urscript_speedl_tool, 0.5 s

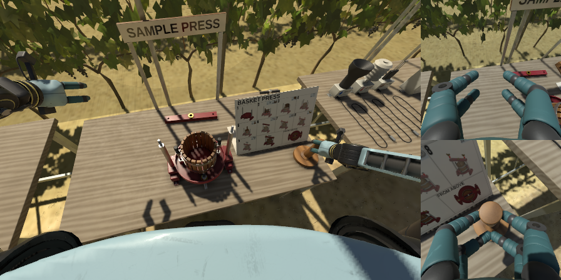R 500 640 347, 19 81 56, 95 0 -32, 29, tips 19 -22 130, 19 23 131, -19 5 124, -19 -5 124. L -420 345 382, -4 64 76, 100 0 5, 40, tips 19 28 131, 19 -28 131, -19 -28 131, -19 28 131. Base. Camera 780, 0 85 52, 100 0 0

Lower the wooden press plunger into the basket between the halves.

speedl(in_tool([0.024, -0.001, -0.034, 0.00, 0.00, 0.00]), a=5) # right
rq_move(224) # right
set_thumb([0.000, -0.008, 0.006]) # right
set_index([0.000, 0.013, 0.012]) # right
set_middle([0.000, 0.017, 0.015]) # right
set_ring([0.000, -0.016, 0.015]) # right
speedl(in_tool([0.000, 0.001, 0.001, 0.00, 0.00, 0.00]), a=5) # left
rq_move(164) # left
set_thumb([0.000, 0.000, 0.000]) # left
set_index([0.000, 0.000, 0.000]) # left
set_middle([0.000, 0.000, 0.000]) # left
set_ring([0.000, 0.000, 0.000]) # left
set_base([0.000, 0.000, 0.000])
